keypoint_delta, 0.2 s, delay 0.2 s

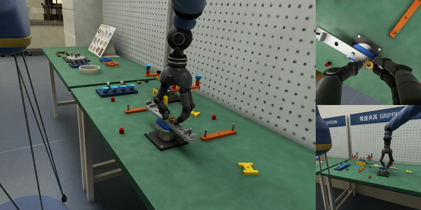R 72 339 732, 0 100 0, 86 0 -51, 27, tips 0 -26 177, 15 24 178, -15 24 178. Base. Camera 446, 2 38 92, 100 -6 0

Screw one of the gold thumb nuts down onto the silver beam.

R499501500507500495495500507t500505500i500495500m500496500 B500500500
